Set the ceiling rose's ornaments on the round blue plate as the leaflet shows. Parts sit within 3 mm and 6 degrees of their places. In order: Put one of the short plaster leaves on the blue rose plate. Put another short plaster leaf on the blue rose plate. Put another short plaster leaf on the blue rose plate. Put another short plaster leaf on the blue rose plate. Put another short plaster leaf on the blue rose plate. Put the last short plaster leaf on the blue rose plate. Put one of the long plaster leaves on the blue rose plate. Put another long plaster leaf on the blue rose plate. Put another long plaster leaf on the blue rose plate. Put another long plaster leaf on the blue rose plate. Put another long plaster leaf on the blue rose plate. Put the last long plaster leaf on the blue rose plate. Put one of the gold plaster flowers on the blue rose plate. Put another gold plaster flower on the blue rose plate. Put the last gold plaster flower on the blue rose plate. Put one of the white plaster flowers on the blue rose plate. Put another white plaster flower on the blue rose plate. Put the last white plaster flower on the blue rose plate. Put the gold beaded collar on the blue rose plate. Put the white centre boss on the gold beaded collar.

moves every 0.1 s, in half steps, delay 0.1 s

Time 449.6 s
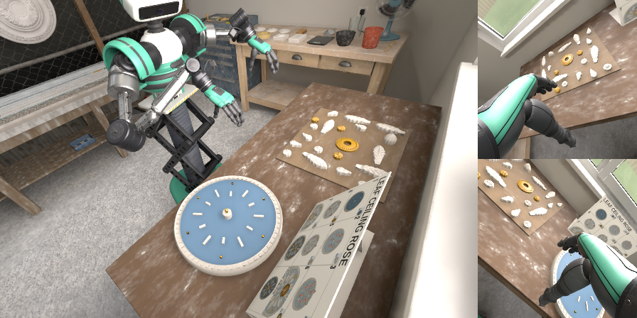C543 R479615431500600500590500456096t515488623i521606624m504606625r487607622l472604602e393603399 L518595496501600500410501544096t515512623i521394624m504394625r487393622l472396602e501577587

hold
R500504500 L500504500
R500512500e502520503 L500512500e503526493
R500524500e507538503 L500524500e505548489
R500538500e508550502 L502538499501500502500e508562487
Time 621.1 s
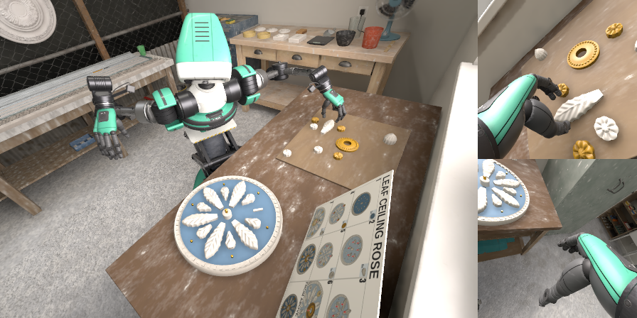C543 R381617404499600503512503401096t515488623i521606624m504607626r488607621l472604602e330618477 L601657481500600499423501564052t515487625i524420625m506420625r490460566l478461559e550630573

L497512499
L496526498501502502500
L496532498
L499530498
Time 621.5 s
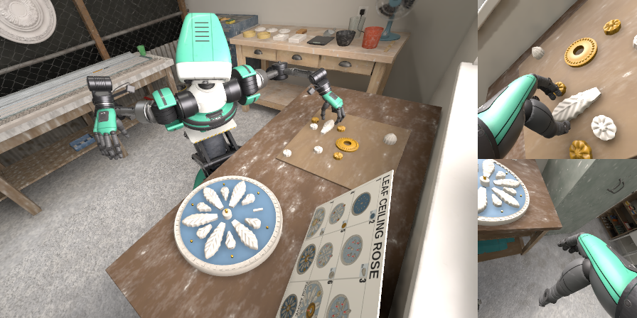C543 R381617404499600503512503401096t515488623i521606624m504607626r488607621l472604602e330618477 L600660481500600500423500564052t515487625i524420625m506420625r490460566l478461559e549630573

L500524500
L501516502
hold
L500502500
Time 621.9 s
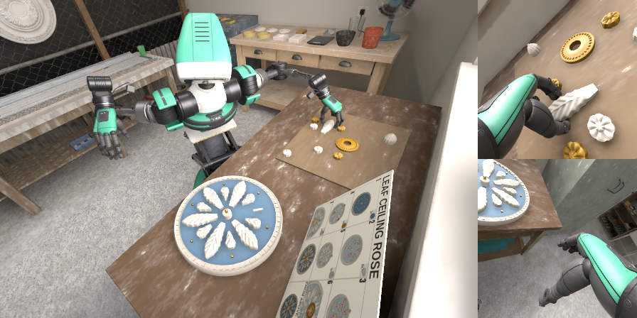C543 R381617404499600503512503401096t515488623i521606624m504607626r488607621l472604602e330618477 L600665481500600500423500564052t515487625i524420625m506420625r490460566l478461559e549629574

Lm500499500
Lt500494500i500506500m500505500
Lt500488500i500511500m500511500
Lt500495500i500502500m500502500
Lt500488498i499505499m500504499r500500498l501500499
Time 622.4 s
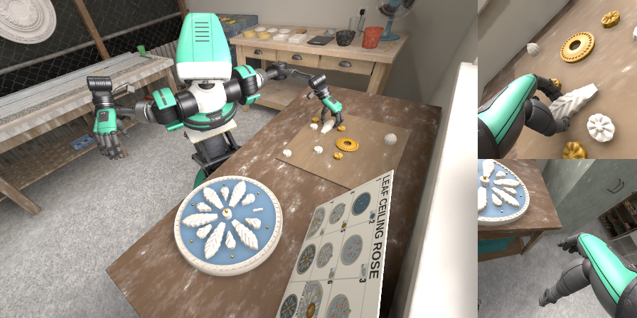C543 R381617404499600503512503401096t515488623i521606624m504607626r488607621l472604602e330618477 L600665481500600500423500564041t515482625i524426626m506426626r490460566l478461559e549629574

Lt502477494i499510498m500508497r500500497l501500497
Lt502473492i499514497m500512496
Lr500500497l500500498
Lt502473492i498518496m499515495r500500497l500500498
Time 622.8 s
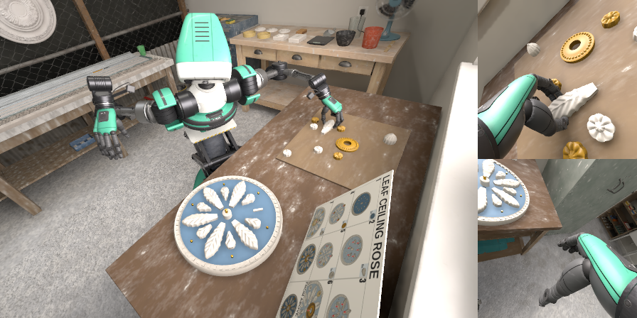C543 R381617404499600503512503401096t515488623i521606624m504607626r488607621l472604602e330618477 L600665481499600500423500564039t515479624i524425626m506426625r490460563l479461556e549629574

Lr500500497l500499498
Li498517496r500500497l501499498
hold
L500490500t503472492m500514496r500499497l500499498e504506495
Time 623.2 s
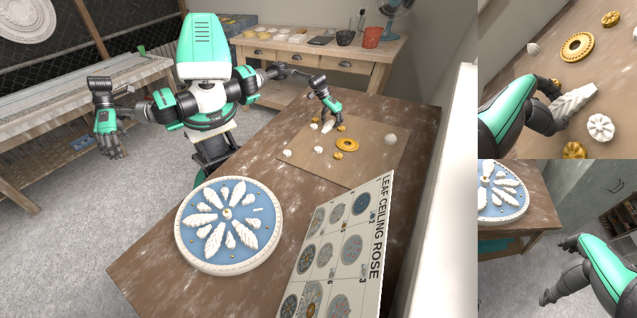C543 R381617404499600503512503401096t515488623i521606624m504607626r488607621l472604602e330618477 L600665481499600500423500564038t515479624i524426625m506427625r491460560l479460554e549629574

L500474500e504506495
L493452493e514502488
L481434479500502500500m500513496r499499499l500499499
L465434456500508500500
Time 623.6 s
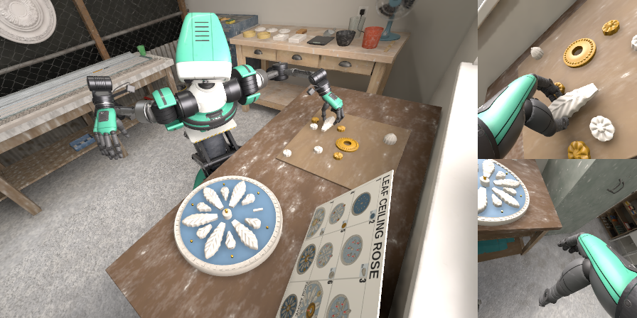C543 R381617405499600502512503401096t515488623i521606624m504607626r488607621l472604602e330618478 L599658480500600500423500564038t515480624i524426625m506427625r491459557l479459552e550630573

L448454434500512500500
L435476418500514500500r500499499
L432490413500516500500
L432496413500516500500
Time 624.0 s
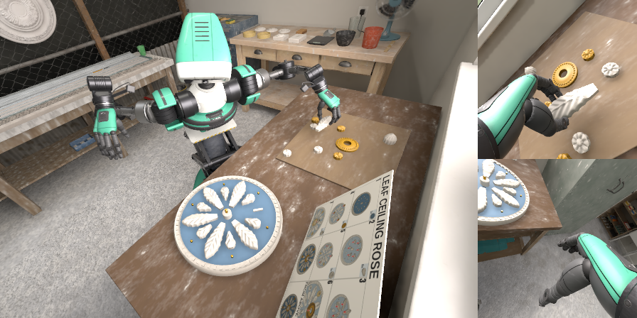C543 R381617404499600503512503401096t515488623i521606624m504607626r488607621l472604602e330618477 L586649463500600500431500572038t515480624i524426625m506427625r490458556l478458551e560624562

L430500414500516500500
L429502413500516500500
L429500413500514500500
L430500414498514501500
